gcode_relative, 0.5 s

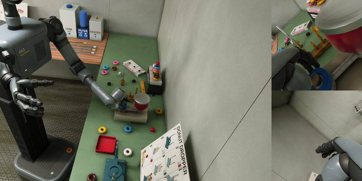R 489 -324 662, 93 37 -3, 37 -93 1, 96, tips 17 -13 122, 29 106 123, 6 107 125, -18 107 121. L 562 262 105, 1 0 -100, 17 -98 0, 66, tips 17 -5 124, 27 -88 125, 6 -88 125, -13 -40 66. Base. Camera 912 -717 1171, -20 73 -66, 92 36 12

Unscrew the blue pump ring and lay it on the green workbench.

T2 G91 G1 X0.3 Y-0.3 Z-0.1 A0.5 B0.1 C-59.7 S66.5
